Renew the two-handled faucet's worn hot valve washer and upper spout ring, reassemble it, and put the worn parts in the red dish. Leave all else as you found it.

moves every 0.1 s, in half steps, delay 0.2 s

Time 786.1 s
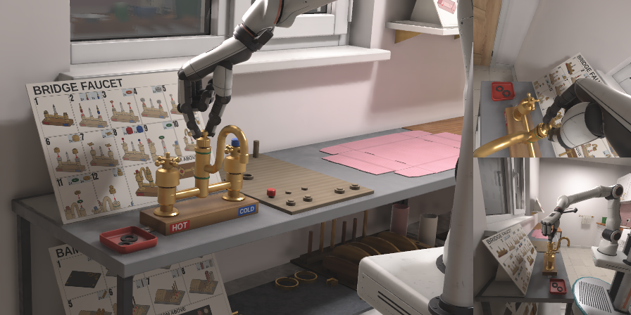C515 R486593644500600500400500506000t509553676i532580679m509564601r486559590l469558581e596502583

Rt510505498i495494497
Rt508506499
Rt504498500i498501500
Rt502495500i499503500
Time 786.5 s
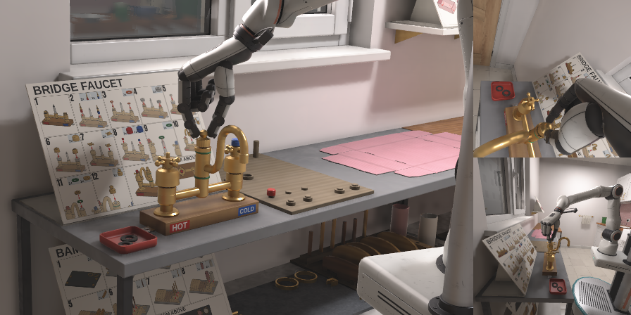C515 R486593644500600500400500506003t518549676i523583678m509564601r486559590l469558581e596502583

Rt501494500i499504500
Rt497497500i503503500
Rt490501500i509500500
Rt486506500i514495500
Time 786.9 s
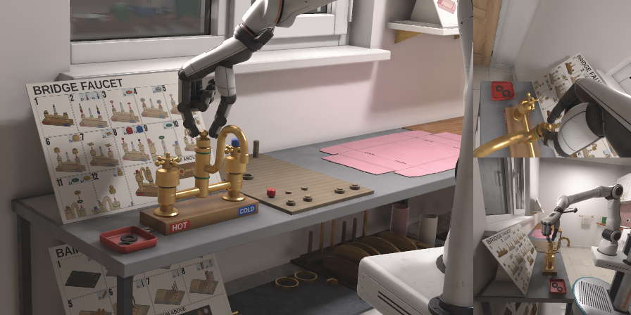C515 R486593644500600500400500506010t520544676i522586678m509564601r486559590l469558581e596502583

Rt486509500i512492500
Rt494509500i506492499
Rt501508500i499492499
Rt507508499i495492498
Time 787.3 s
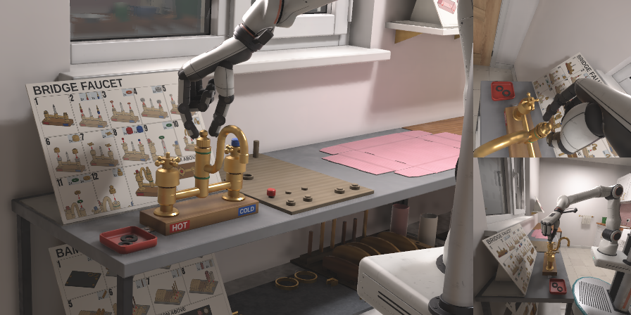C515 R486593644500600500400500506000t503550677i538580678m509564601r486559590l469558581e596502583

Rt507507499i495492498
Rt506503500i496495499
Rt507502500i497496498
Rt508501500i496497498
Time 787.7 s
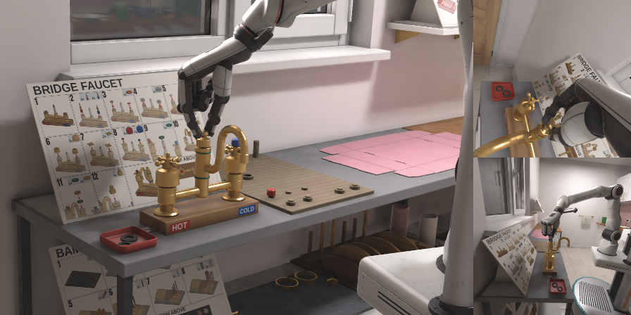C515 R486593644500600500400500506000t507557676i535576678m509564601r486559590l469558581e596502583

Rt509501499i495497497
Rt510502499i494496498
Rt511503498i494495497
Rt511504498i495494497
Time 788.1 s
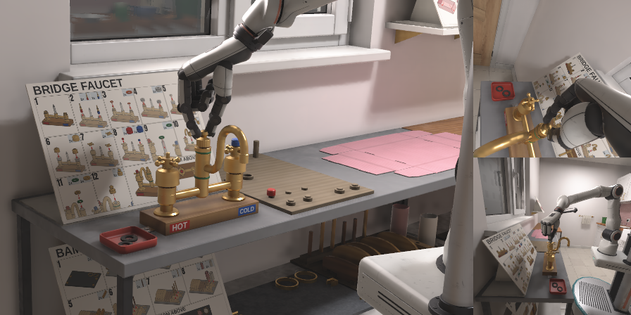C515 R486593644500600500400500506000t510553676i530580678m509564601r486559590l469558581e596502583

Rt509506498i496493498
Rt507507498
Rt503497500i499502500
Rt502494500i500505499
